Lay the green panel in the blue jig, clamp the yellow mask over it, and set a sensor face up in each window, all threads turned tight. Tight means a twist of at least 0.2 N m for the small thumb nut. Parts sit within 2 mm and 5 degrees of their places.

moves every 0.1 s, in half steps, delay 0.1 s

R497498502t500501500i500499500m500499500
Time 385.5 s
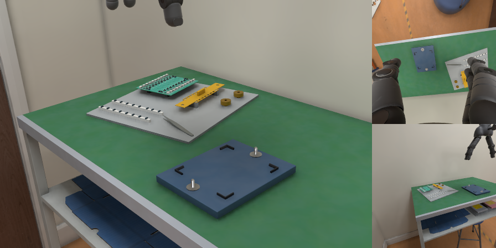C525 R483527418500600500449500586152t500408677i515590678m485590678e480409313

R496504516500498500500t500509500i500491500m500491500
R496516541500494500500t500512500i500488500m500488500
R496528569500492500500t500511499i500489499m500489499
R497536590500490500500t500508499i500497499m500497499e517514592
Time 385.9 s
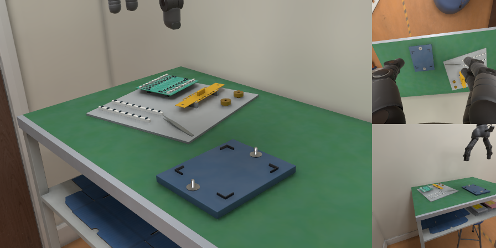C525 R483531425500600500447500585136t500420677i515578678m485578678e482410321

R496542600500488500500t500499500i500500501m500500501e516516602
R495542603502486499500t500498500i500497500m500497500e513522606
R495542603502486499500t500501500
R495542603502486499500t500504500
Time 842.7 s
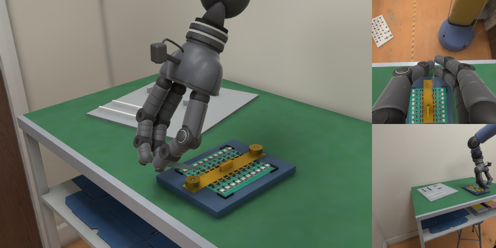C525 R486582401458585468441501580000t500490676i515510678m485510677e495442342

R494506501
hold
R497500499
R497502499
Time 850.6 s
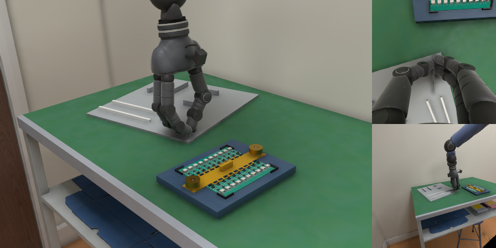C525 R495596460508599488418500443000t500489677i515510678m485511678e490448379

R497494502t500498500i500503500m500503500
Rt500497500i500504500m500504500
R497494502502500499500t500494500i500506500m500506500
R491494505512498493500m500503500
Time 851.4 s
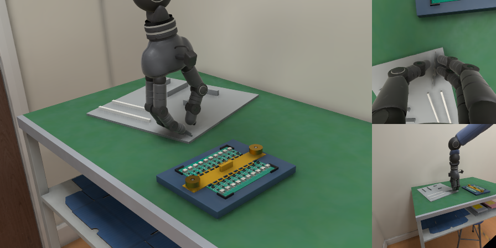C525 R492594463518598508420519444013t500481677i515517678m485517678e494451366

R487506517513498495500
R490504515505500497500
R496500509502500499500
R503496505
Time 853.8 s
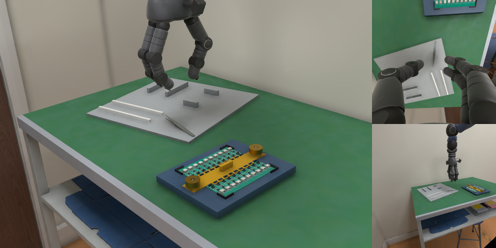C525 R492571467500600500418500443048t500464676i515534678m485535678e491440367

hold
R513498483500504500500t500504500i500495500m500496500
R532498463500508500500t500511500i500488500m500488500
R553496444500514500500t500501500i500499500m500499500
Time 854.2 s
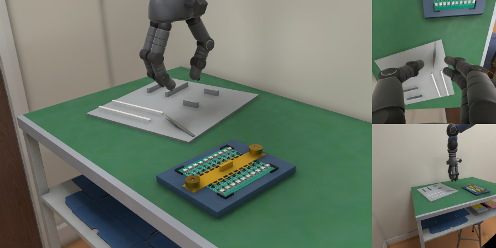C525 R495571464500600500416500445039t500468676i515530678m485531678e492440363

R561496434500518500500t500504499i500497499m500497499e512504437
R567496428500518500500t500503500i500496500m500496500e511504436
R568496426500518500500t500504500m500495500e510508434
R568496426500520500500t500503501i500495500m500496500e508510435
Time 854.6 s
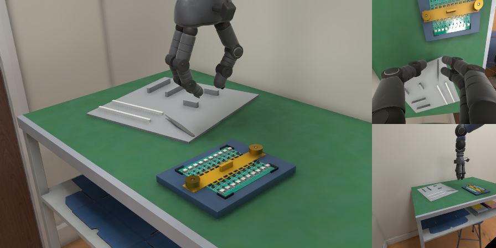C525 R508571451500600500411500455031t500472676i515526678m485527678e494440353

R568498426499520498500t500501500i500499500m500499500e506508439
R569508427499520498500t500504499i500497499m500497499e506516448
R563524433499518498500t500501500i500499500m500499500e508526454
R542550452500516500500t500503499i500497499m500497499e509538472
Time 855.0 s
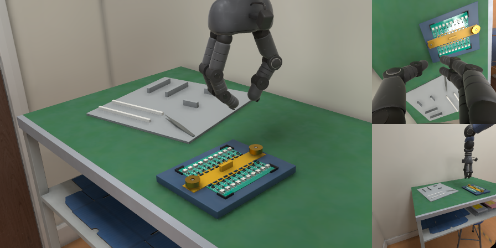C525 R522573435500600500405500468025t500475676i515522678m485524678e495442340

R523566475500512500500t500500501i500501500m500499500
R507564492499506498500t500502500i500498500
R499550498t500504499i500497499m500497499
R496526500t500499500i500501500m500500501
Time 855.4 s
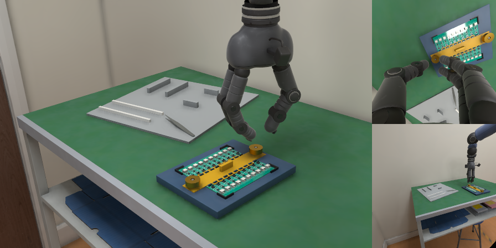C525 R527587430500600500403500475021t500478676i515520678m485522677e497451337

Rt500498501
hold
hold
hold
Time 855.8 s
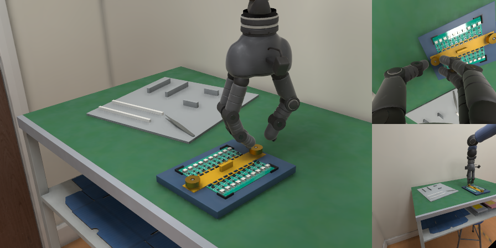C525 R527588430500600500403500475024t500476677i515522678m485522678e497452337

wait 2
R498506501
R498514501
R498520501
R498518501
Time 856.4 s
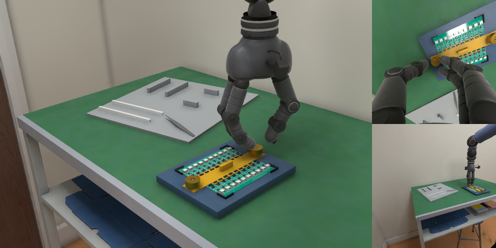C525 R528590430500600500403500475024t500475677i515522678m485522678e497453337

hold
R498500501
hold
hold
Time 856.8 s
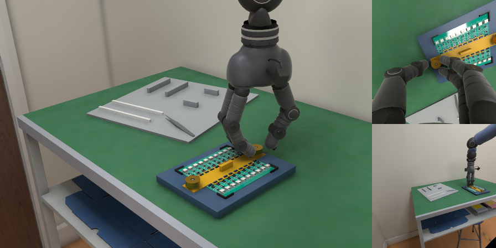C525 R528592430500600500403500475024t500475677i515522678m485522678e497455338

hold
Rt500506500i500496501m500494500
hold
Rt500506500i500495500m500494500
Rt500506499i500500499m500500499
Rt500506499i500501499m500500499
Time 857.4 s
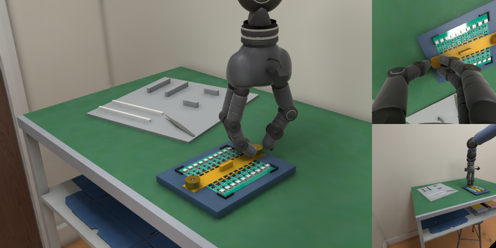C525 R528592430500600500403500475016t500481677i515520679m485519679e497455338

Rt500504498i500495498m500495498
Rt500510495i500488496m500487496
Rt500516492i500482494m500482494
Rt500518492i500482494m500483494
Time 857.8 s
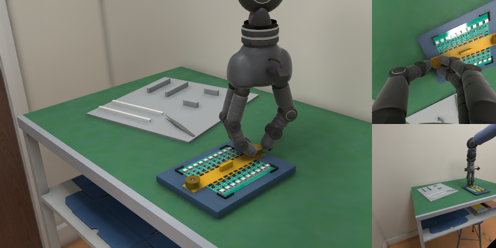C525 R528592430500600500403500475012t500484676i515520678m485517678e497455338

Rt500515494i500484495m500488496
Rt500509497i500488496m500494498
Rt500505498i500491497m500493497
Ri500490497
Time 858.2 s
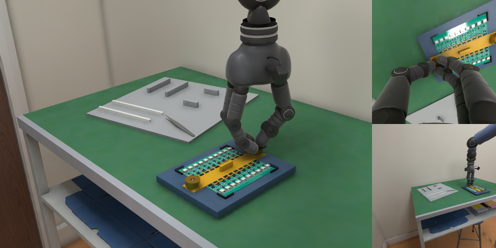C525 R527592430500600500403500475000t500492673i515516677m485511677e497454338

R499504498500504500500t500506497i500489496
R499506498500508500500t500507497m500492496
R499508498500510500500
R499508498500510500500t500508496i500488495m500491496
R499510498500512500500
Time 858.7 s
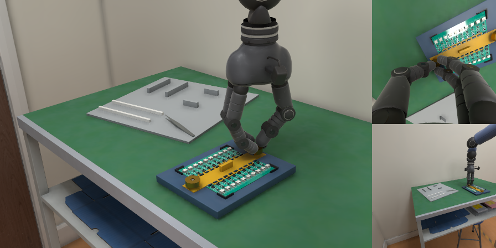C525 R527592430500600500402500480000t500492673i515516677m485511677e498455337

R499510498500512500500t500510495i500487495m500489495
R499508498499510498500
R499508498499510498500
R499508498500508500500
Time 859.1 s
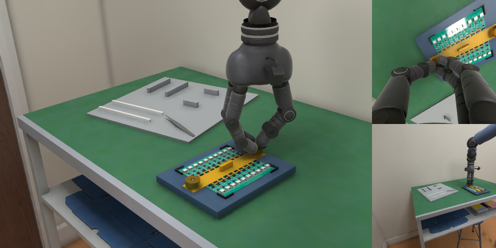C525 R527592430500600500401500486000t500492673i515516677m485511677e498456337

R499510498500506500500
R499510498500506500500
R499508498500506500500
R499508498500508500500
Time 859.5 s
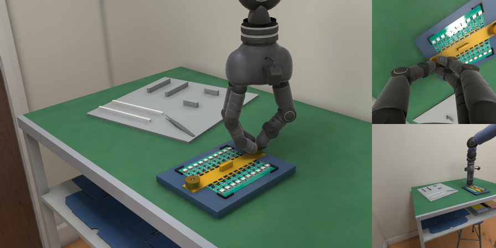C525 R528592430500600500401500490000t500492673i515516677m485512677e498456337

R497510499499508498500
R497510499499508498500
R497510499500508500500
R499508498500510500500
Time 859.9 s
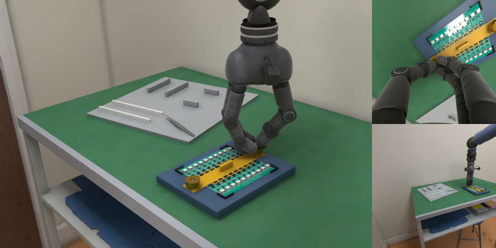C525 R527592430501600500400500493000t500492673i515516677m485512677e498456337

R499510498500508500500
R497510499500508500500
R497510499500512500500
R497508499500512500500
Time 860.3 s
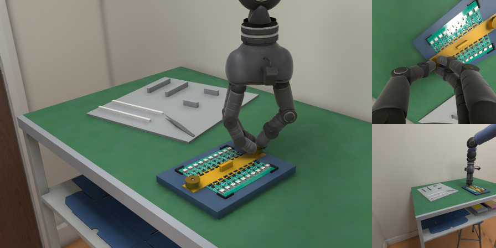C525 R528592430500600500400500498000t500492672i515516677m485512677e498457337

R497510499502512499500
R497510499502512499500
R497508499500512500500
R497508499500512500500
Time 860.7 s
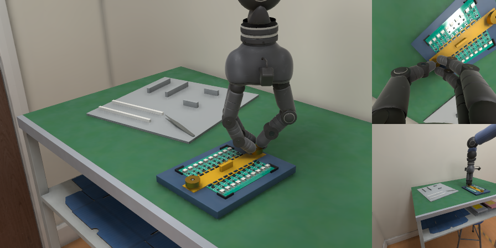C525 R528592430501600500400501505000t500492672i515515677m485512677e498458336

R498510501500514500500
R497510499500514500500
R498508501500514500500
R498508501500512500500
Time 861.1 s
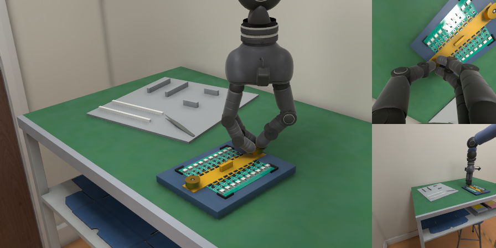C525 R527592430500600500401500514000t500493672i515515677m485513677e498459335

R498508501500512500500
R498510501500514500500
R498508501500514500500
R498508501502514499500
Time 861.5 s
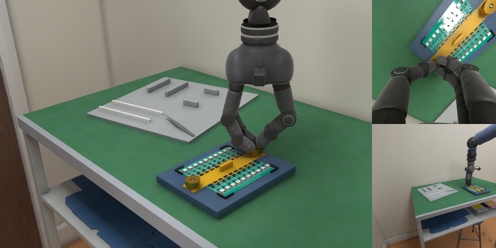C525 R527592430500600500402500522000t500493672i515515677m485513677e498460335

R498508501502512499500
R498498501500496500500
hold
hold
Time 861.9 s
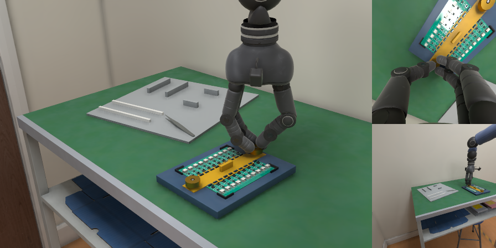C525 R527592430500600500403500524000t500493672i515514677m485513677e498460335

hold
hold
R497496499
hold
hold
